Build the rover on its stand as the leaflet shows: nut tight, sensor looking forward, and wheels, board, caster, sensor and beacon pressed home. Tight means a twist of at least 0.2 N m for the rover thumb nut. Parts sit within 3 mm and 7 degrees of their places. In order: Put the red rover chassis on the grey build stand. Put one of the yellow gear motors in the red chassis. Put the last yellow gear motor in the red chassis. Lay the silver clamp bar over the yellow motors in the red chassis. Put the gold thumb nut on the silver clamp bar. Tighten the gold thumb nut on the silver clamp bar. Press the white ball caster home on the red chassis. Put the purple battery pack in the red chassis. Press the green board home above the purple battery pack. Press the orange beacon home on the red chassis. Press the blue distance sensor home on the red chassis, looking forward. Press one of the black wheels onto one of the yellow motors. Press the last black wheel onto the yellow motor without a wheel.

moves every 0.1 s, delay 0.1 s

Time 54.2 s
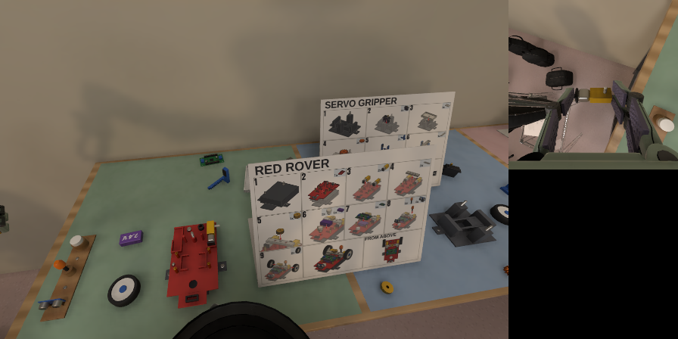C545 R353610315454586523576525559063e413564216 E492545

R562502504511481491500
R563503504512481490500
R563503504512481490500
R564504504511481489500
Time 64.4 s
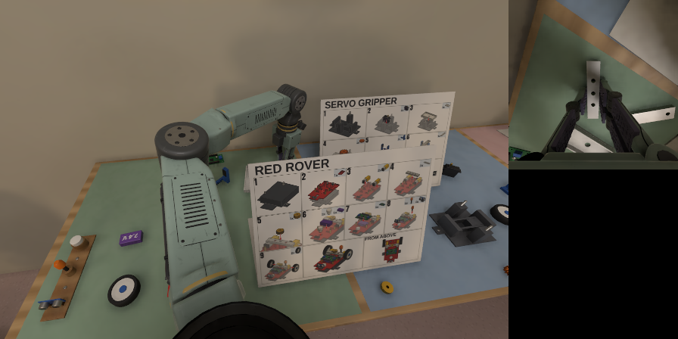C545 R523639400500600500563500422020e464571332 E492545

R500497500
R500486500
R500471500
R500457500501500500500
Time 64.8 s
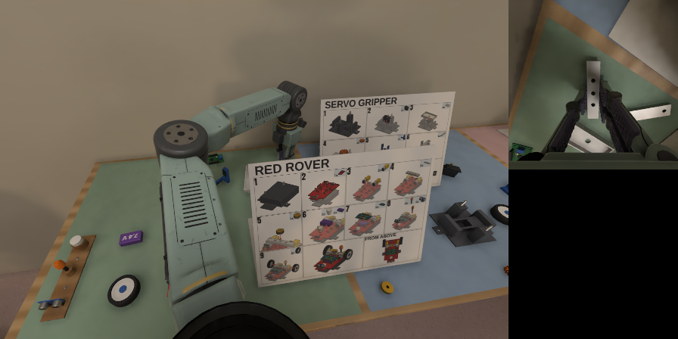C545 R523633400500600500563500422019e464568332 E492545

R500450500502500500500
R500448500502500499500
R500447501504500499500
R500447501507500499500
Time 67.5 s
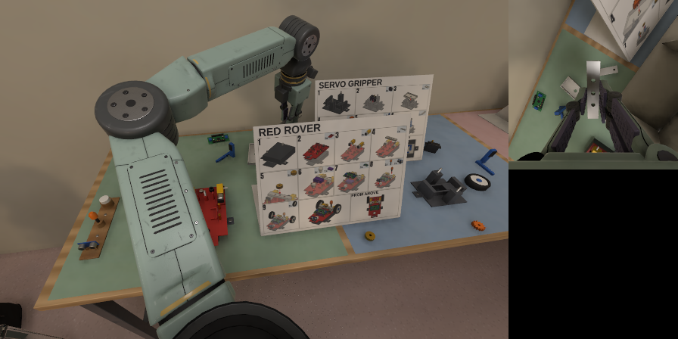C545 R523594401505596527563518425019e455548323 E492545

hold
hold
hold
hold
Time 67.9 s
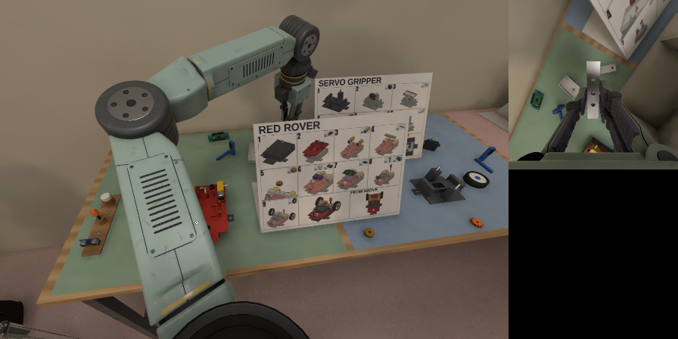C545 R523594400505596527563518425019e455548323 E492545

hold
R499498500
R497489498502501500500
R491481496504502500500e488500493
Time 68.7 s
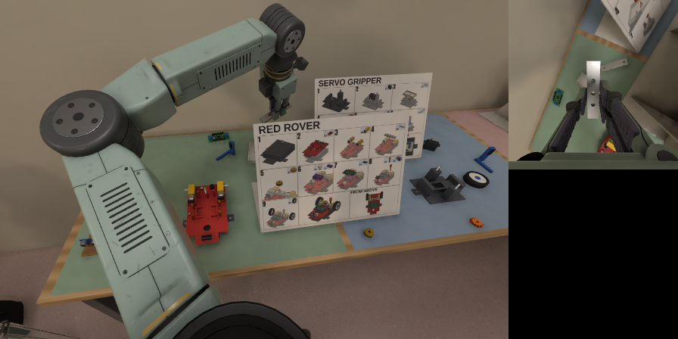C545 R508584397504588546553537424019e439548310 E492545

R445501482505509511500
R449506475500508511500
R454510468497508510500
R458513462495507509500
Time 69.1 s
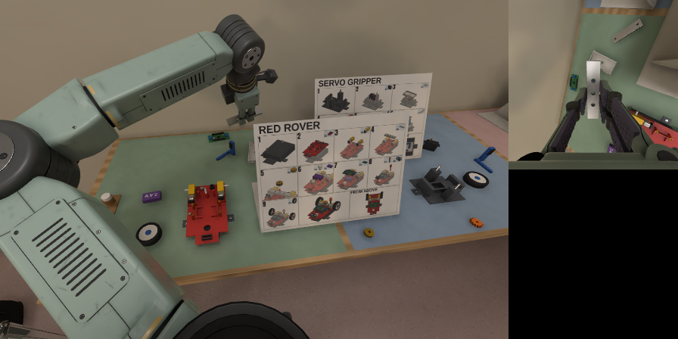C545 R485585386497587550535548419019e424549294 E492545

R461518458490507507500
R465521457484507505500
R467528457478507503500
R471533459474506500500
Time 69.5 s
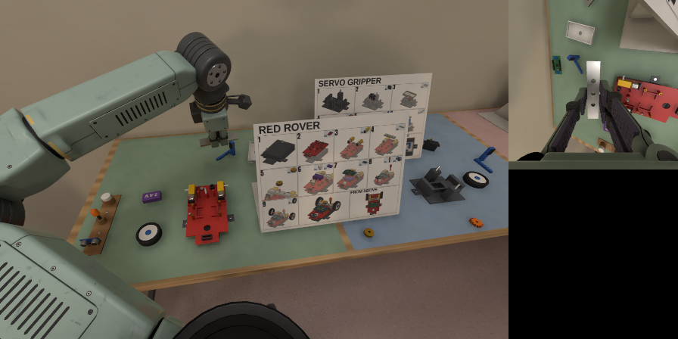C545 R470594368495595532523532408019e416552280 E492545

R476541467475506498500e495511496
R480546474477505497500e495514500
R488542485485503497500e497516504
R495532494493501499500
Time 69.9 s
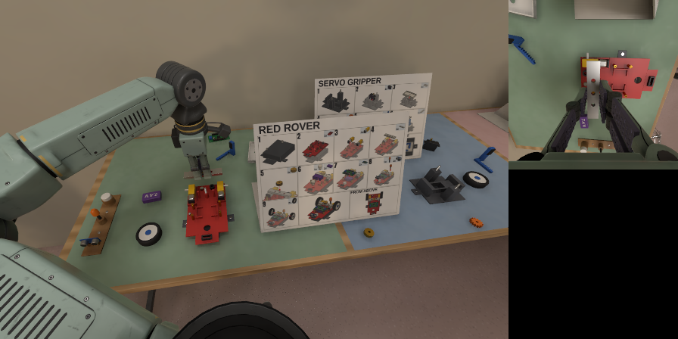C545 R461612357500600502516502401019e414558279 E492545

R499517498
R500505499499500500500
hold
R500500500
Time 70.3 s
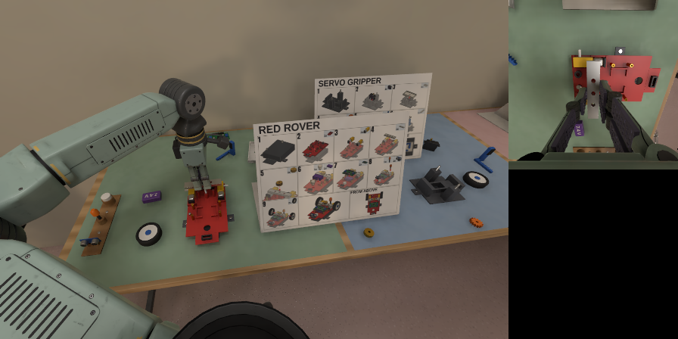C545 R461617356500600500516500401019e413560280 E492545

hold
hold
hold
R500500501
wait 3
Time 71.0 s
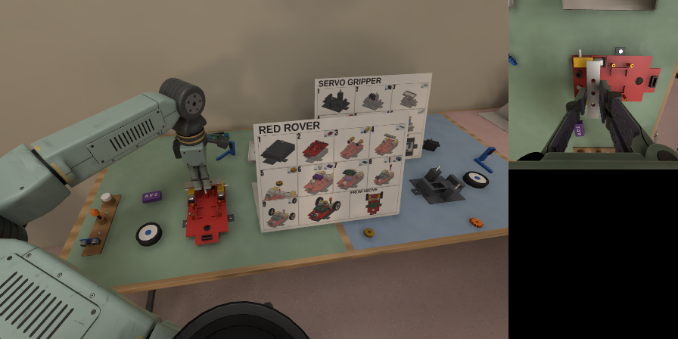C545 R461617356500600500516500401019e413560280 E492545

R501504500
R502509500
R502510500
R501508500
R500508500
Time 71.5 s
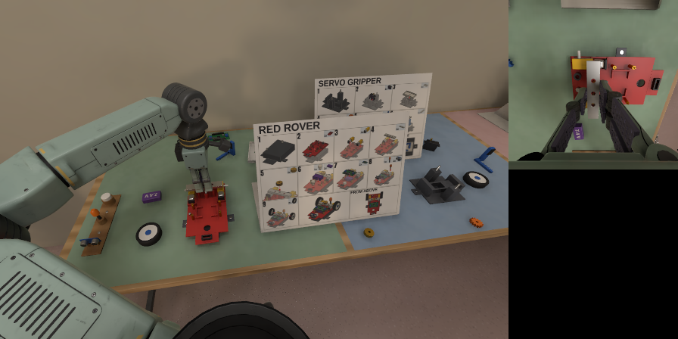C545 R462620356500600500516500401019e413562280 E492545

R500510500
R500511500
R500510500
R500506500
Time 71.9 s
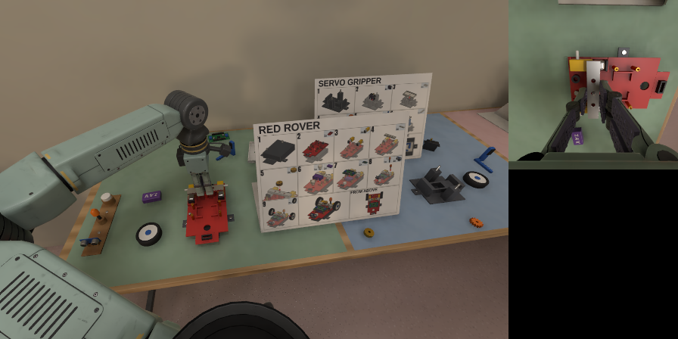C545 R462625356500600500516500401019e413564280 E492545

R500502500
hold
hold
R500501500500501500514
R500501500500501500510
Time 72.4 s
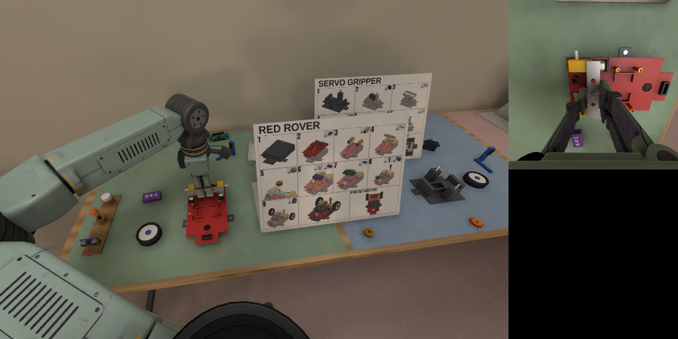C545 R462625357500600500516500401020e413564281 E492545

hold
hold
hold
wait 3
R501486500
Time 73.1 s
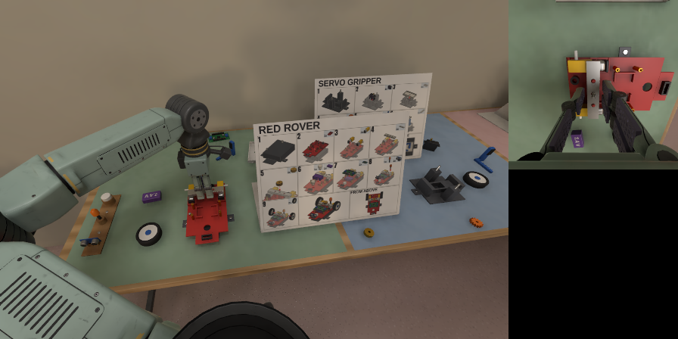C545 R462626356500600500515500401030e413564280 E492545

R502471499501499501509
R508456498504496502500
R516447497508493501500
R527447495513489501500
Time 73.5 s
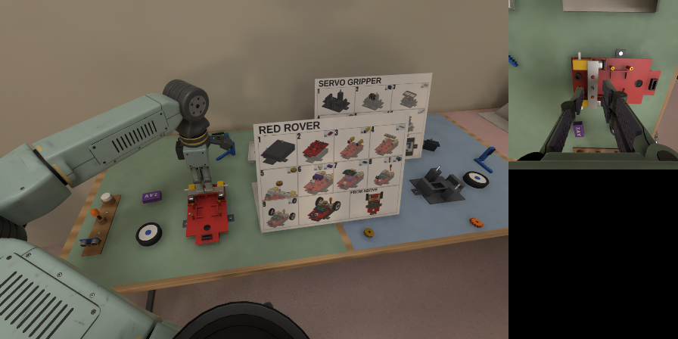C545 R464611356498600504519505402036e414555278 E492545

R538453492518486500500
R548462490520483497500e503488496
R554468489520480493500e503496505
R557476489516480488500e507493511
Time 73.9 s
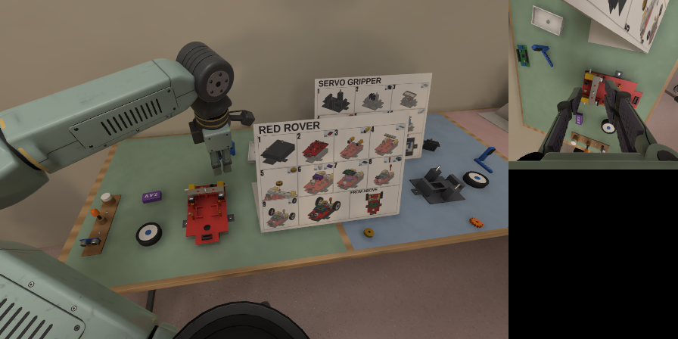C545 R482592352496595530541529414039e416547277 E492545

R559482488511480485500e510498524
R561488486505480483500e515499533
R563493486500480481500e521500541
R562498486497481481500e525501543
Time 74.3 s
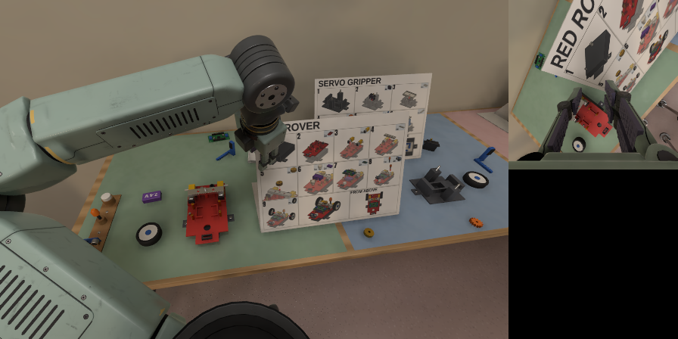C545 R508585347504590543571528435039e423545290 E492545

R563502486495480481500e530505547
R563507486494480482500e535506547
R561511486493481483500e537500539
R560517486489480486500e545505543
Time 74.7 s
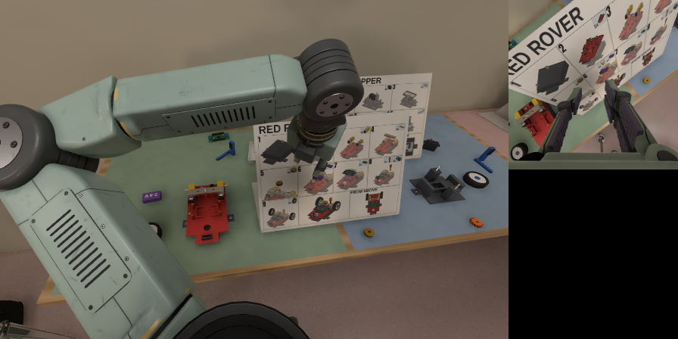C545 R535586341516590540591502458039e438546309 E492545

R559522485485480490500e552509544
R555529486482481496500e557504538
R552534487481481501500e561503533
R546540488481482505500e561507528
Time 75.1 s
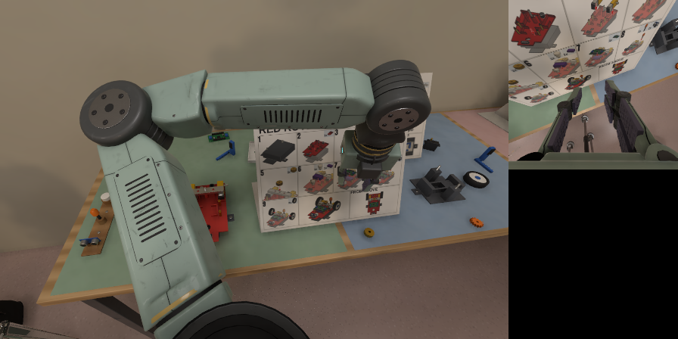C545 R559597335516596524598486488039e463548326 E492545

R540548489483484507500
R531553492487488507500
R522556494491491506500
R513549497495494504500
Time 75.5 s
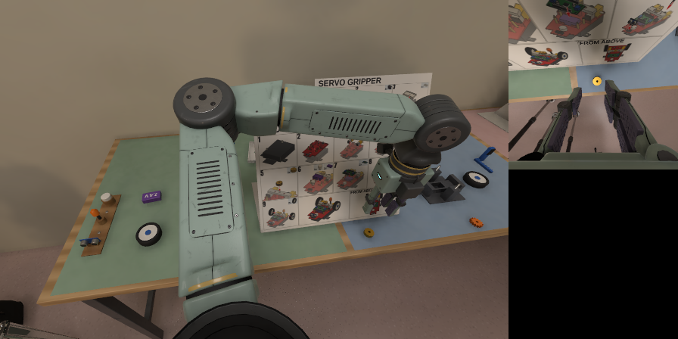C545 R575618331503600504599497512039e485555334 E492545

R505537499498498502500
R501520501
R500506501
hold
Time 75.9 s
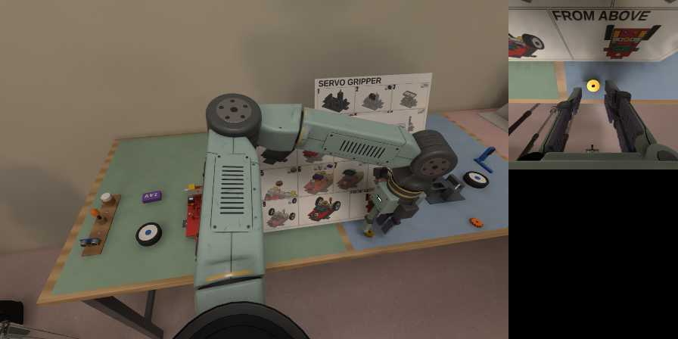C545 R578631330500600500599500515039e488560336 E492545

hold
R499511501500499500500
R499521502
R499520501
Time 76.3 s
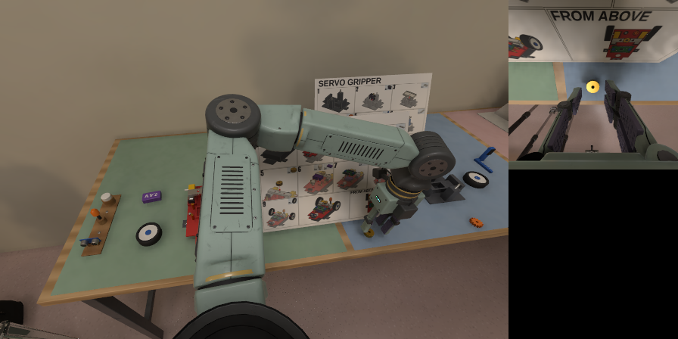C545 R578634330500600500599500516039e488562336 E492545

R500513500
R500506500
R500502500
hold
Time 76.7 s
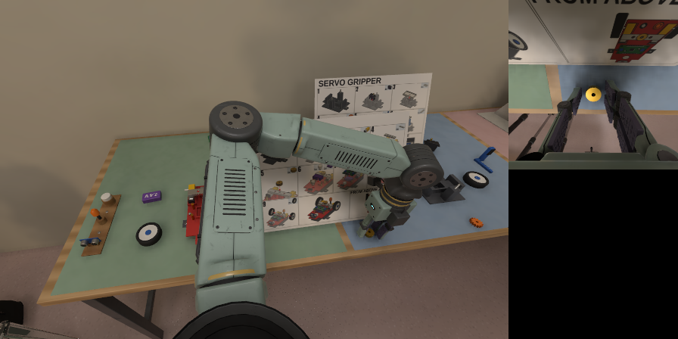C545 R578639331500600500599500516039e489563337 E492545

R500500500499500500473
hold
hold
hold
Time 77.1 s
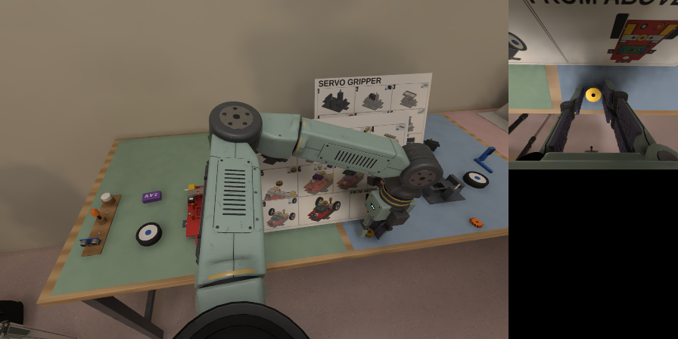C545 R578639331500600500599500516024e488564337 E492545

hold
hold
hold
hold
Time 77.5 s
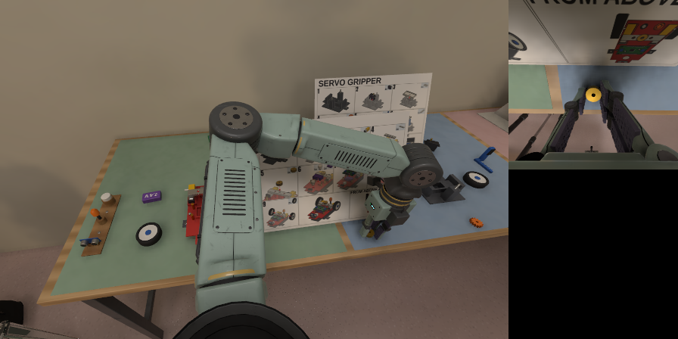C545 R578639331500600500599500516023e488564337 E492545

R500494500
R500484500
R500477500
R500476500
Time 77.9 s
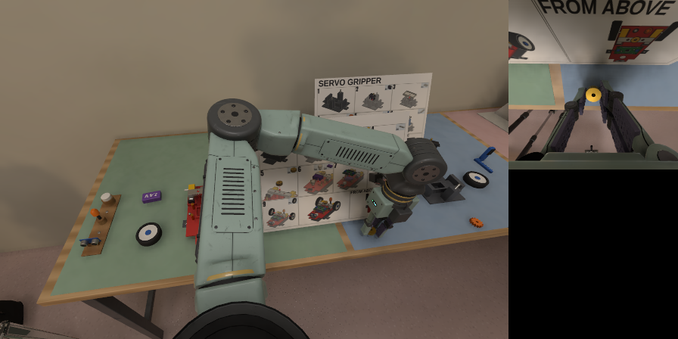C545 R578633331500600500599500516023e488561336 E492545

R500482500
R500491500
hold
hold
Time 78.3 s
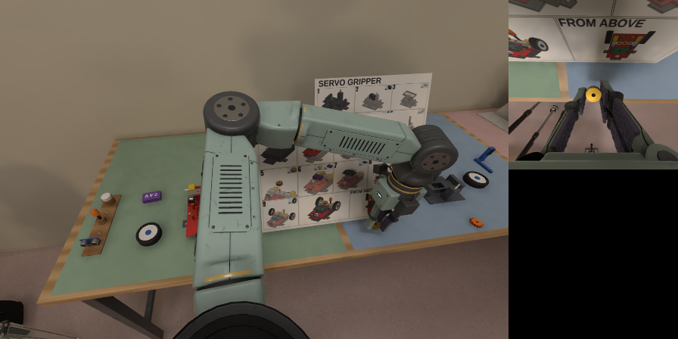C545 R577628331500600500599500516023e488558335 E492545

R500494500e498501501
R499486500501500499500
R496477500502498498500
R491470501503496497500
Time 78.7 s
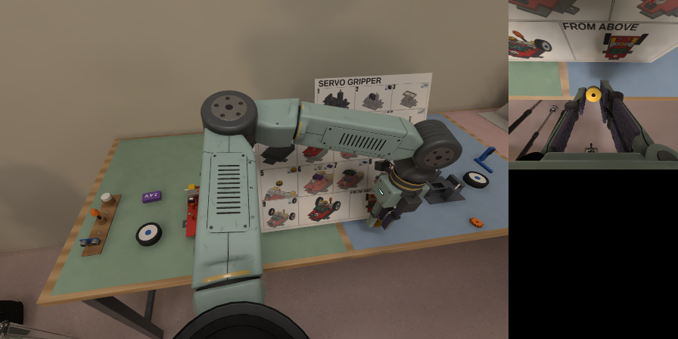C545 R577623330501600501598498517023e486556335 E492545

R482460503506492494500
R472456505510487490500e453479483
R461457507512483487500e441496482
R454463510513480487500e435503477
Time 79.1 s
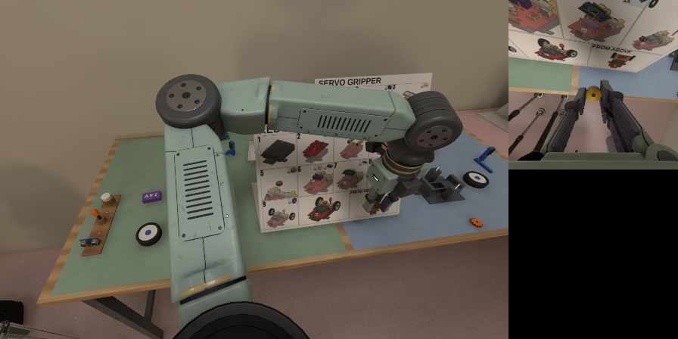C545 R565605332514598516593481533023e467550328 E492545

R449470513512478488500
R446475513510476489500
R445481512506476492500
R442485513503475495500
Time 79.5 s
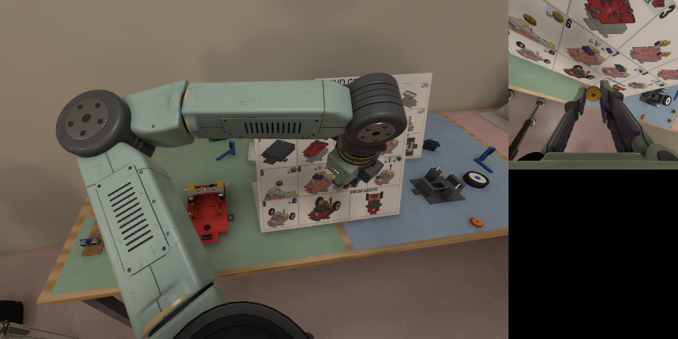C545 R543593337520591537572461557023e441549313 E492545

R440489514500474496500e460506463
R441493514499475497500
R440497515498475497500
R439500514498474497500
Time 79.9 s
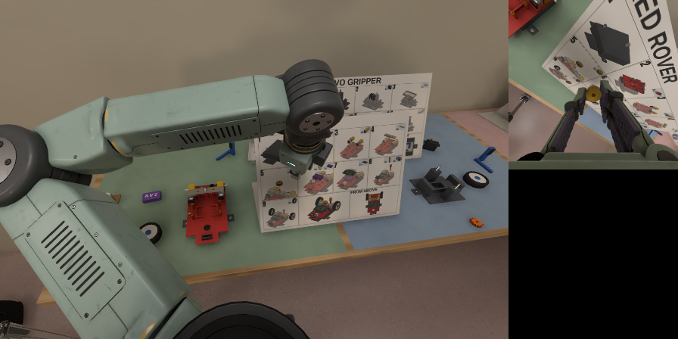C545 R517590343511590542544458579023e424552296 E492545

R439503510498473498500
R440507506496473498500e478500459
R440512504491473497500e483501463
R442516503486475497500e488505474
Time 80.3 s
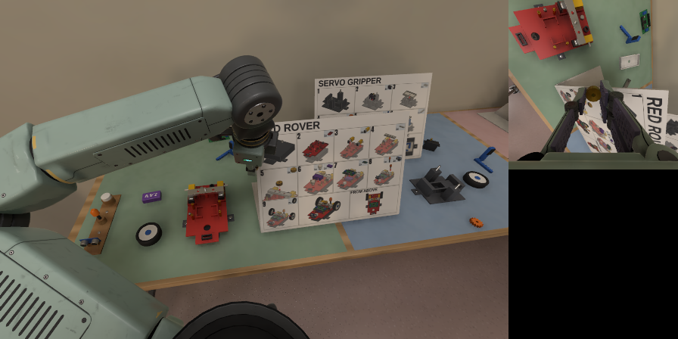C545 R491592346499593537507463593023e415554279 E492545

R444522507482476496500
R449527512481478496500
R456534518482481496500
R465538521485485497500
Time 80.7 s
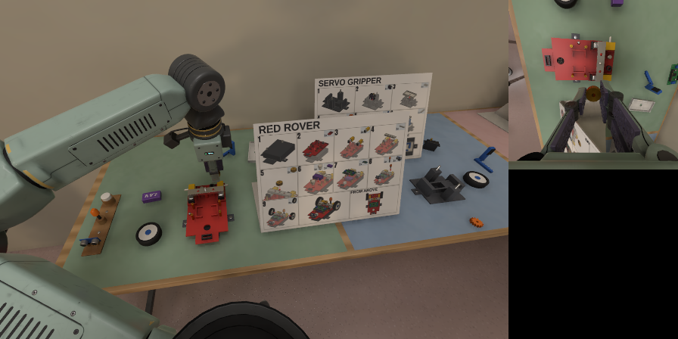C545 R468604351498599510474490596023e413558276 E492545

R478536518490491498500
R488530513495495499500
R496518508
hold
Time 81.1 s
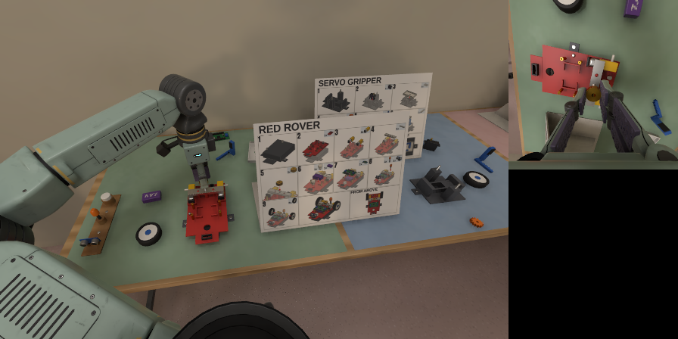C545 R461616357500600499464500593023e413563281 E492545

hold
hold
R500501499500494500500
R501503499500488500500e499502500
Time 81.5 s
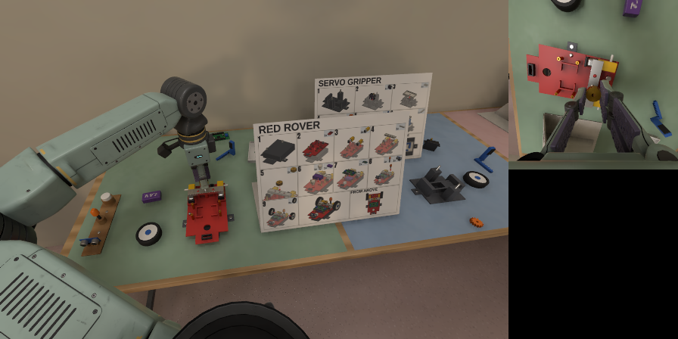C545 R462617357499600500461500592023e413563281 E492545

R501504498500485500500
R501504498500485500500
R500505499500490500500
R500507500500496500500
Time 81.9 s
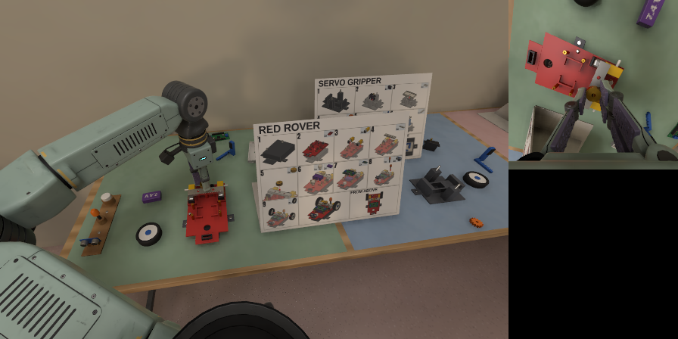C545 R462619356499600500444500583023e413564281 E492545

R500510500
R500510500
R500506500
hold
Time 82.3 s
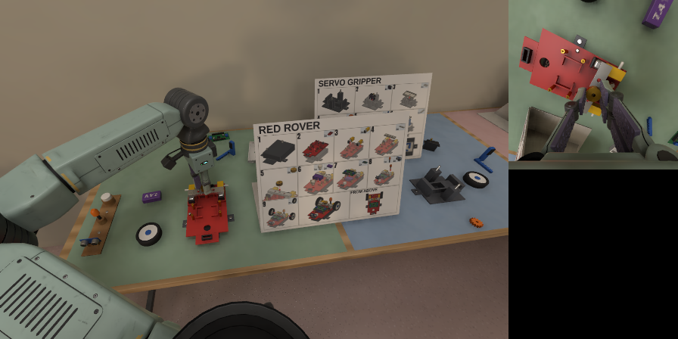C545 R462622356499600500444500583023e413565281 E492545

hold
R500502500500525500500
R500502500500550500500
R500502500499560500500e499512502
R500502500499561500500
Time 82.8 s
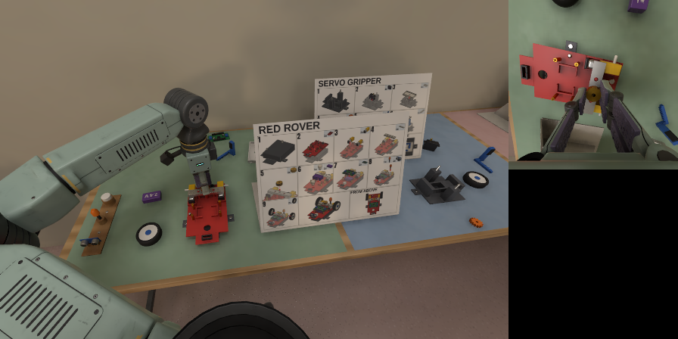C545 R462622356499600500487500599023e412568281 E492545

R501502500500560499500
R501502500499561499500
R501502500499560500500
R501502499500560500500
